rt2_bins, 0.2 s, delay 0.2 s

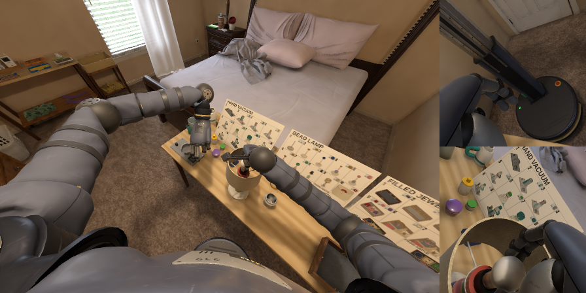R 467 -44 314, 1 0 -100, 100 9 1, 39, tips 15 20 124, 23 74 125, 6 74 125, -10 43 56, -22 41 51. L 466 156 364, 0 0 -100, 100 2 0, 65, tips 15 -6 125, 23 -87 125, 6 -86 125, -10 -40 66, -21 -39 59. Base. Camera 124 12 856, 60 10 -79, 16 -99 0

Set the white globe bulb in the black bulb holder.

0 128 128 124 128 128 128 192 128 128 128 128 128 128 128 128 128 128 128 128 128 128 128 128 128 128 128 128 128 81 128 128 128 128 128 128 128 128 128 128 128 128 128 128 128 128 128 128
